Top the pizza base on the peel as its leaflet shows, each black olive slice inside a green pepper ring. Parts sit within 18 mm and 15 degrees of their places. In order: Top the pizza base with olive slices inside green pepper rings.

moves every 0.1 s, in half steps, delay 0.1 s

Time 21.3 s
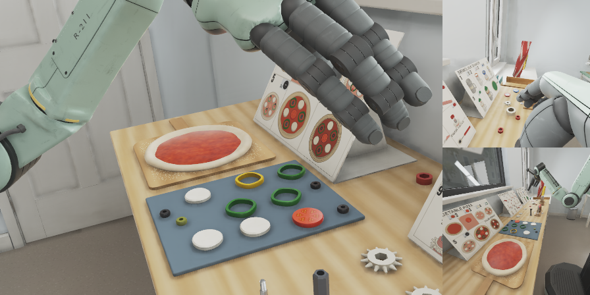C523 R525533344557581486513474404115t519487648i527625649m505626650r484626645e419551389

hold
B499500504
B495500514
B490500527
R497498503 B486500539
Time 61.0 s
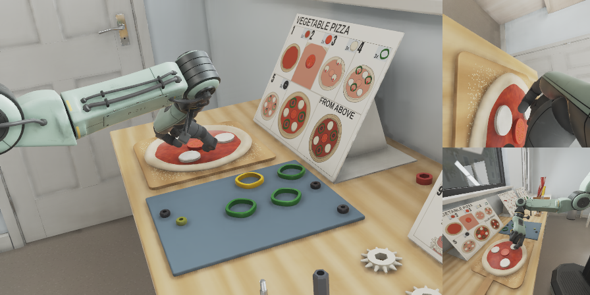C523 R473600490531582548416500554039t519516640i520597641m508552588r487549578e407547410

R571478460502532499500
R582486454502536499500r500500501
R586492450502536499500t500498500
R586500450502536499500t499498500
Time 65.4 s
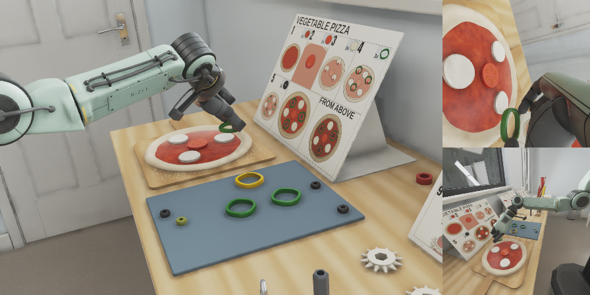C523 R494594503554581524459500591028t521523630i522588630m508553579r487550571e408545416

R448518575502494499500
R455524564
R465528548503496500500
R476532531
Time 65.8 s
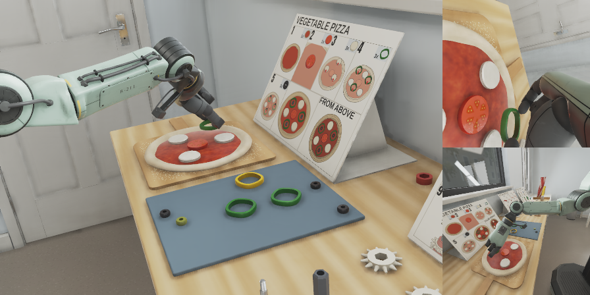C523 R482598520553581525456501590028t521523630i522588630m508553579r487550571e405544423

R487530516
R494522508
R498514504
hold
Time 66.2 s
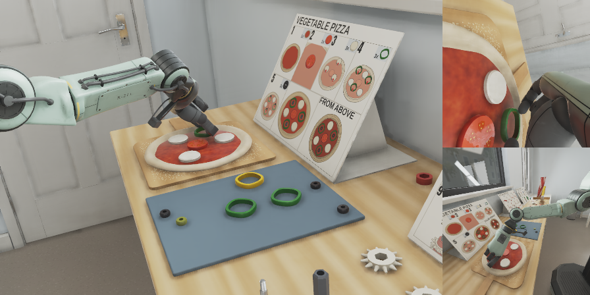C523 R479605525553581527455500589028t521523630i522588630m508553579r487550571e405543425

hold
hold
hold
Rt500502500i500498500
R500498500t499500500i500499500
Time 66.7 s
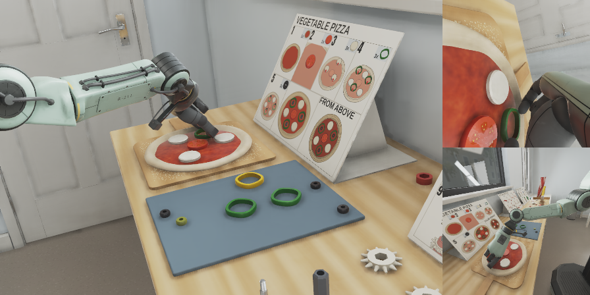C523 R479606525553580527455500589028t521523630i522588631m508553579r487550571e405543425

Rt500499501i500501500
R500498500t499499502
R500492497t500498503i500502500m500500501
R500484494t498495508i498506507m500499505r500499504
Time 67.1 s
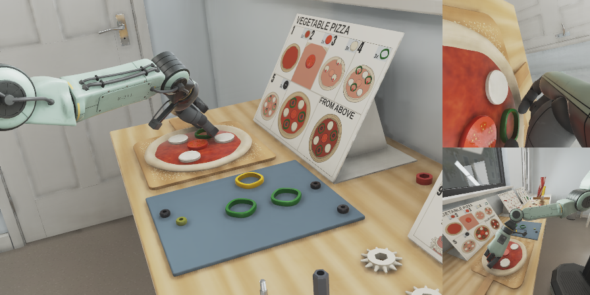C523 R479605525553580527455500589030t521522632i522589631m508553579r487550571e405543425

R502476487t497492512i497509513m500500507r500499506
R505468475498502501500t499492513i498510517m500500507r500499507
R509466455498504501500t503490509i500505511m500500505
R512470437500506500500t503493504i500506505r500500503
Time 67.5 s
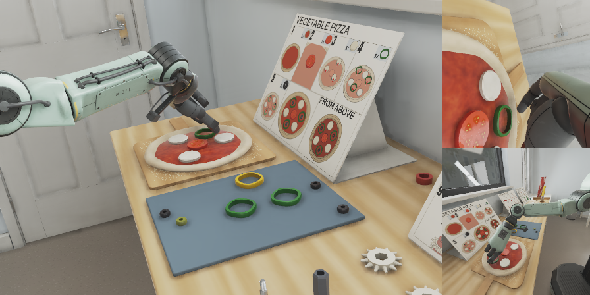C523 R479599521553581526456500590046t519512646i519601648m508553587r487548578e404544423

R515476419500508500500t502497501i500504501
R520482407498510501500t500499500m500500501
R521488401498510501500t499499500
R521492398498510501500t498499500
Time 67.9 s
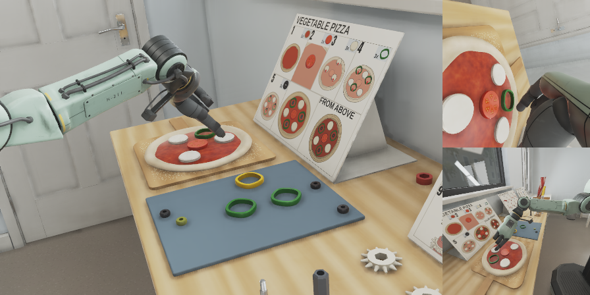C523 R483594502554581523461500592052t521507649i519605650m508553589r487549580e400549413

R521498398498510501500
R521500398498510501500
R521502398498510501500
R523504397498510501500
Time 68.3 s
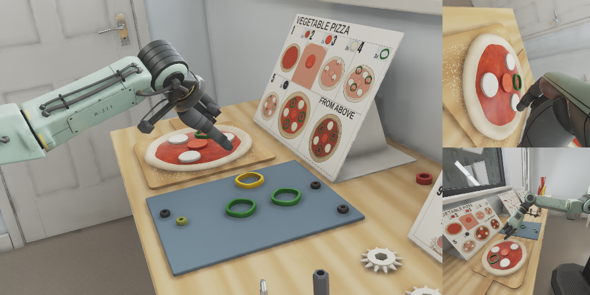C523 R487593480555581519468499595053t520507649i519605650m508553589r487549580e394552403

R523506397498510501500
R523508397498510501500
R521510398498510501500
R520512399497510503500
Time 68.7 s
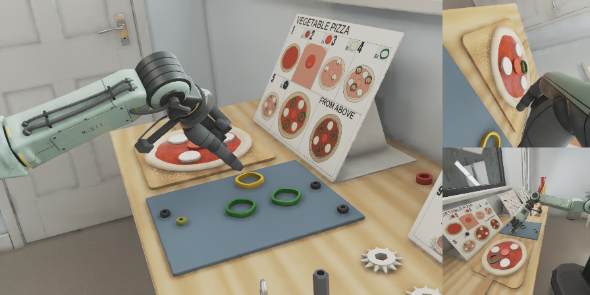C523 R492594457555582516474499597053t520507649i519605650m508553589r487549580e391554396

R521514404497510503500
R520518412497508500500
R514522433
R509520455498502501500
